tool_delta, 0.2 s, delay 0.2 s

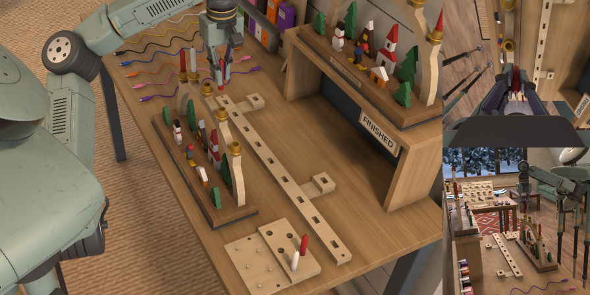R 4 679 962, 0 100 0, 90 0 43, 11. Base. Camera 1004, 0 69 72, 100 -1 0

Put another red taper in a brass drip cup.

R545484505500501500489 B500500500
